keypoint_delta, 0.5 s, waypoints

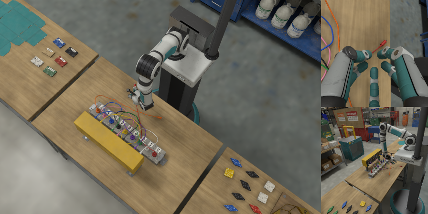R -62 1843 956, -29 72 62, 96 21 21, 28, tips 0 -22 147, 21 -7 146, 13 18 146, -13 17 146, -21 -7 147. Base. Camera 1965, 5 90 42, 100 -6 0

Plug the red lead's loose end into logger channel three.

R465574577546498531556501500t500500500i500500500m500500500r500500500l500500500 B500500500
